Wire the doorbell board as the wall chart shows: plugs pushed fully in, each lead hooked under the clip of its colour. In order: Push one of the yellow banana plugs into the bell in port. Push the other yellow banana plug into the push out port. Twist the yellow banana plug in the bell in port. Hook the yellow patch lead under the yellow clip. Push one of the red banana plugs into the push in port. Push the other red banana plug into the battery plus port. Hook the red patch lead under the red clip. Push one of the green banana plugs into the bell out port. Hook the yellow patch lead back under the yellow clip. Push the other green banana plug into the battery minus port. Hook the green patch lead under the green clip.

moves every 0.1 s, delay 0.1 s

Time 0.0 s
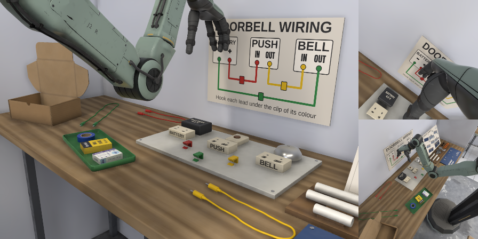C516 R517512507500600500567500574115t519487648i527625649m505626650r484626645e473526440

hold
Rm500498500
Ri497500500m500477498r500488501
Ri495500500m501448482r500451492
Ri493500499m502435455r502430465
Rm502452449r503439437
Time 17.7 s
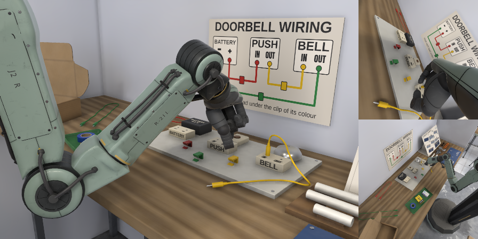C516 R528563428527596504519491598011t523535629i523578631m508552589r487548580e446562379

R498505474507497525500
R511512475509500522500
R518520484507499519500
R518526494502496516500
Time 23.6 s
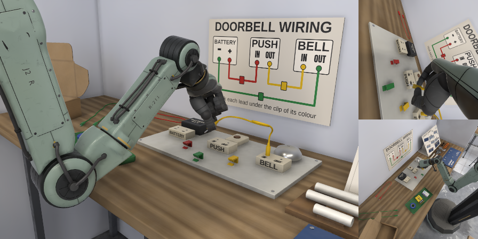C516 R524561458550586497518493598000t523542628i525567631m508554576r486551567e441562384

R512506520497503472500
R513508519497503472500t501510496i502490495
R512509518497503473500
R512510516497502475500
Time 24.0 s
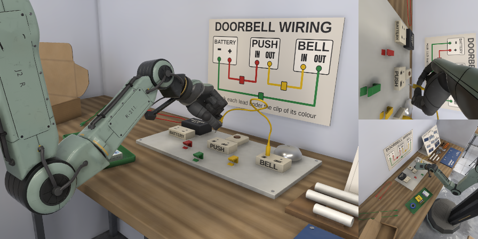C516 R530562465577563491520491598000t523542628i525566631m508554576r486551567e435563381

R512512513498501481500
R512515510498500489500
R509512505
Rt501509496i501491496
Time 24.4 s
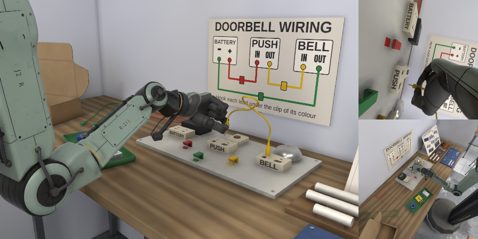C516 R536567471589543487519490598000t523542628i525566631m508554576r486551567e433563380

R501501500
Rt501506497i501494497
Rt500504498i501496497
R501503499
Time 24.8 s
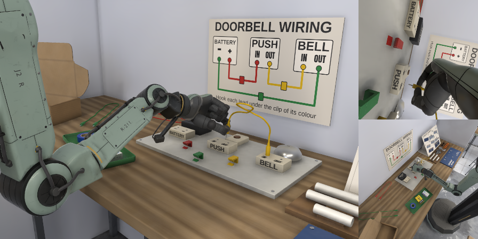C516 R536567471589543487519489598000t523542628i525566631m508554576r486551567e433563380

R502508498500500499500
R503511498i501495498
R502508499
R501505500
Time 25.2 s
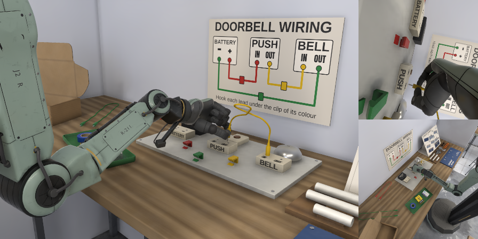C516 R537570470590542487519489598000t523541628i525567631m508554576r486551567e432563379

R500506500
R500505500
R499504499t501505498i501494497
Ri501495497
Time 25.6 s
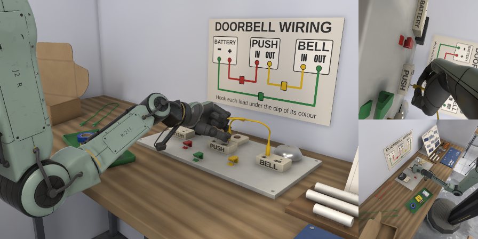C516 R537572470590542487519489598000t523542628i525567631m508554576r486551567e432563379

R500501500t501506498i501494497
Rt501507497i501493496
Rt501508497i501492496
Rt501509496i502491495
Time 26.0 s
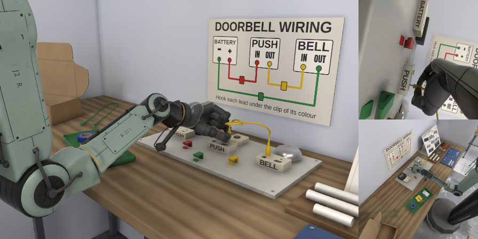C516 R537572470590542487519489598000t523542628i525567631m508554576r486551567e432563379

Rt501510496i502490495
R500501500t502512495i503488494
R498504500t502513493i503486492
R497506501t502514493
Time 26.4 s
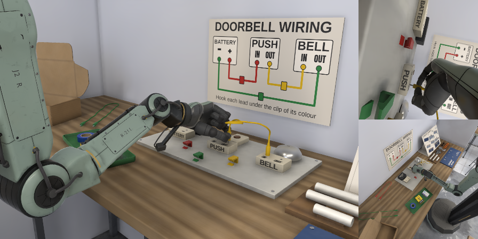C516 R537572470590542488519489598000t523543628i527567631m508554576r486551567e432563379

R498507500i501485491
R499506500i503485492
hold
hold
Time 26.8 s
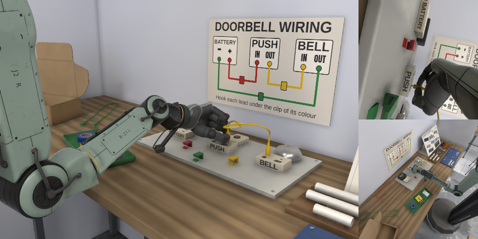C516 R536573470590542488519489598000t522543628i525566631m508554576r486551567e432563378

R500505500
hold
R500504500
R500503500t505520489i504480487
R500501500t505521488i504479486
Rt503511495i502489494
